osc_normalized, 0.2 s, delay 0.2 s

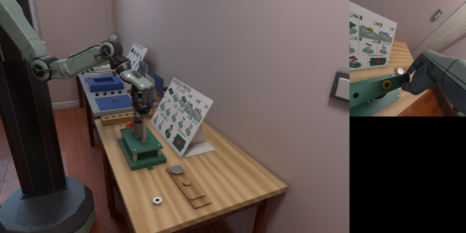R 505 524 1011, 4 -2 -100, 70 72 2, 13, tips 18 34 149, 21 77 150, 8 54 83, -14 51 74. Base. Camera 1431 277 1397, -84 36 -40, 38 93 3

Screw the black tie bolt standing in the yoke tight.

[0.000, 0.000, 0.000, 0.000, 0.000, 0.000, 0.68, -0.064, 0.014, 0.000, 0.057, -0.015, 0.001, 0.000, 0.000, 0.000, 0.000, 0.000, 0.000, 0.000, 0.000, 0.000]
